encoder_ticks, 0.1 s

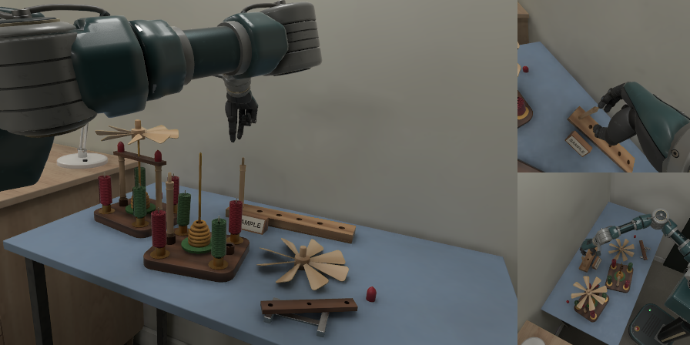R joints 101 15 -103 76 82 -52 38, 652 97 1055, -1 1 -100, 87 50 -1, 32, tips 14 23 124, 24 70 125, 6 70 125, -10 40 66, -21 39 60. Torso joints 721. Base. Camera -104 -580 1248, 76 59 -28, 62 -78 6
3203,2214,880,2912,2977,1452,2483,32,14,23,124,24,70,125,6,70,125,-10,40,66,-21,39,60,721,0,0,2048

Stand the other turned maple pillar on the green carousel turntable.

3149,2154,893,2766,2995,1475,2394,32,15,23,124,23,71,125,7,70,125,-10,40,66,-21,39,60,721,0,0,2048
